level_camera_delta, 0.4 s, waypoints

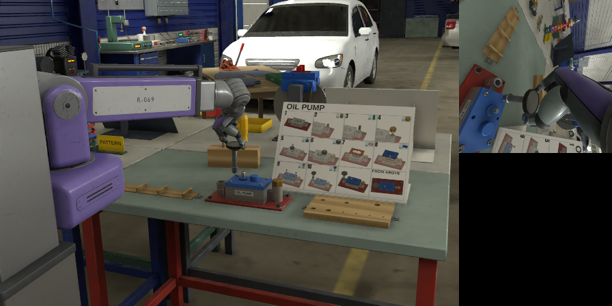R 1 390 1522, 39 84 38, -70 0 71, 26, tips 15 13 122, 15 75 123, 7 33 70, -8 29 65, -17 31 56. Base. Camera 563, -1 27 96, 100 3 0

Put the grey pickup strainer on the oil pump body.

R460521502498488500485t501522495i503473494m500500501r500500499l500500501 B500500500
